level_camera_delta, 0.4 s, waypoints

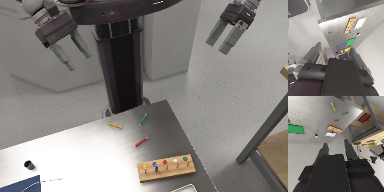R -188 421 474, 53 76 -39, 59 0 80, 53. L 222 434 551, -50 76 -42, 11 -42 -90, 94. Camera 712, -1 78 63, 100 1 0

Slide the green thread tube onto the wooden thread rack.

R564578491499448503489 L499501498
